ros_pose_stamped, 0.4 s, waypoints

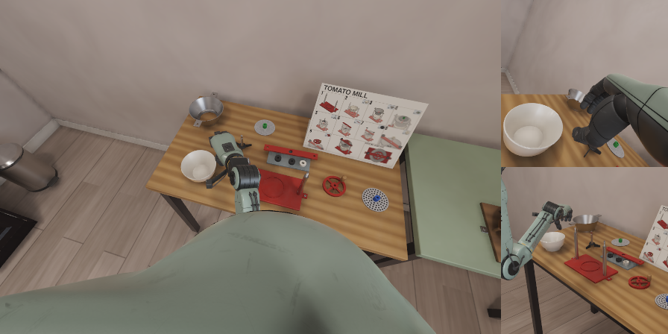R 536 245 183, 33 34 -88, 76 46 46, 43, tips 19 25 149, 27 87 150, 5 88 150, -16 88 145. Camera 97 15 861, 51 11 -85, 22 -98 0
pose: {position: {x: 0.5365, y: 0.2447, z: 0.1834}, orientation: {x: 0.462, y: 0.852, z: 0.236, w: 0.067}}
gripper: {position: 0.0430}
thumb: {thumb_x: 0.0195, thumb_y: 0.0253, thumb_z: 0.1486}
index: {index_x: 0.0271, index_y: 0.0872, index_z: 0.1500}
middle: {middle_x: 0.0052, middle_y: 0.0876, middle_z: 0.1496}
ring: {ring_x: -0.0161, ring_y: 0.0881, ring_z: 0.1455}

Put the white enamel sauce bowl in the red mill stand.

pose: {position: {x: 0.5034, y: 0.2576, z: 0.1395}, orientation: {x: 0.241, y: 0.939, z: 0.239, w: 0.054}}
gripper: {position: 0.0432}
thumb: {thumb_x: 0.0196, thumb_y: 0.0252, thumb_z: 0.1486}
index: {index_x: 0.0271, index_y: 0.0876, index_z: 0.1502}
middle: {middle_x: 0.0052, middle_y: 0.0880, middle_z: 0.1497}
ring: {ring_x: -0.0161, ring_y: 0.0874, ring_z: 0.1455}
